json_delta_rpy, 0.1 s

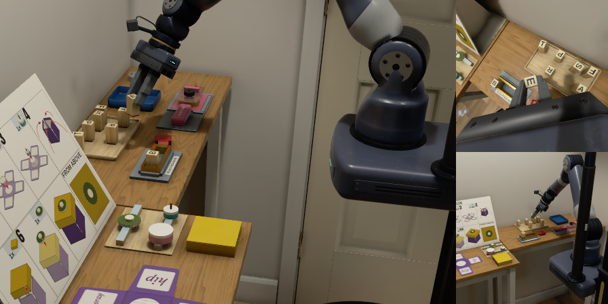R 616 -1 127, 37 40 -84, 73 -68 0, 23. Base. Camera 230 1507 763, 10 -89 -44, -99 -14 5

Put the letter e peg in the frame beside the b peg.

{"arm": {"position": {"x": -10.1, "y": 11.0, "z": -0.2}, "rotation": {"roll": 0.0, "pitch": -0.1, "yaw": 6.3}, "grip": 0.00}}
